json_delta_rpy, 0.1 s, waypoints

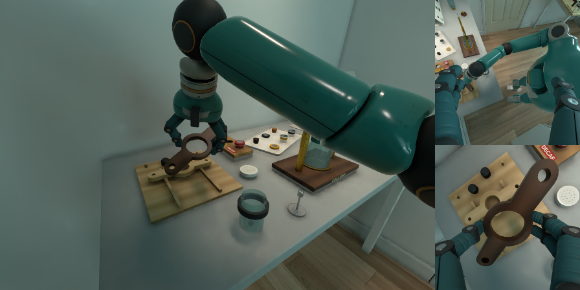R 579 -22 887, 46 5 -88, -15 -98 -13, 64, tips 0 -41 145, 12 39 147, -12 41 147. L 380 85 1381, -16 -67 -72, -98 5 17, 126, tips 0 75 145, 12 -74 147, -12 -74 147. Base. Head -9 24. Camera 199 -14 1052, 90 -14 -41, -15 -99 0

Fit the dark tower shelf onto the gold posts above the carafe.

{"right": {"position": {"x": 1.6, "y": -1.7, "z": 7.4}, "rotation": {"roll": -0.4, "pitch": -3.9, "yaw": 3.1}, "grip": 0.39, "thumb": {"thumb_x": 0.0, "thumb_y": 18.9, "thumb_z": -3.0}, "index": {"index_x": 0.0, "index_y": -14.9, "index_z": -2.0}, "middle": {"middle_x": 0.0, "middle_y": -14.9, "middle_z": -1.9}}, "left": {"position": {"x": -0.1, "y": 0.5, "z": 0.1}, "rotation": {"roll": -0.2, "pitch": -0.1, "yaw": -0.4}}, "base": {"forward": 0.0, "left": 0.6, "turn_left": 0.0}, "head": {"pan": -0.3, "tilt": 0.0}}
